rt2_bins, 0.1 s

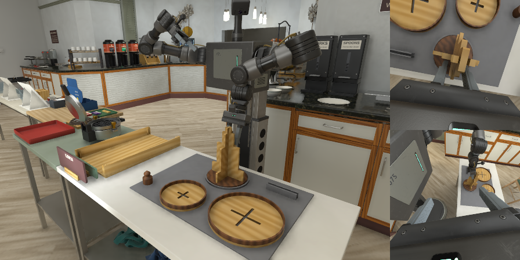R 330 -92 554, -10 78 -62, 89 35 29, 110. L 464 344 173, 33 5 -94, 16 -99 0, 34. Base. Camera 1197 986 561, -60 -73 -33, -77 64 -2

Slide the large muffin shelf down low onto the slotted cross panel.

0 128 128 128 128 128 128 0 124 128 139 128 128 128 177 128 128 128
